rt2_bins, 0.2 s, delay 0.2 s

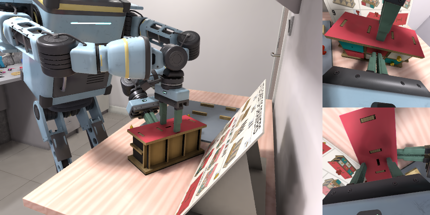R 560 6 117, 0 0 -100, -98 17 0, 59. L 489 18 75, 83 -15 -55, -18 -98 0, 4. Base. Camera 1037 -539 426, -65 68 -33, 72 70 3

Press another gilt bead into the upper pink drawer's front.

0 128 128 129 128 128 128 123 119 129 128 128 128 128 238 128 128 128
